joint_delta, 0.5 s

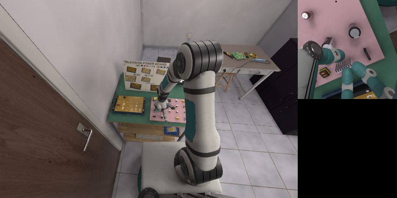R joints -12 33 123 1 23 -80, 474 87 94, 0 0 -100, -1 100 0, 17, tips 0 -20 144, 112 -36 130, 9 12 145, -9 12 145, -112 -37 130. Torso joints 761. Base. Camera 15 186 897, 58 -1 -82, -2 -100 0

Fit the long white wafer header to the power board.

R588487541491474441501t500502503i501499499m502503502r498503501l502500501 B500500500
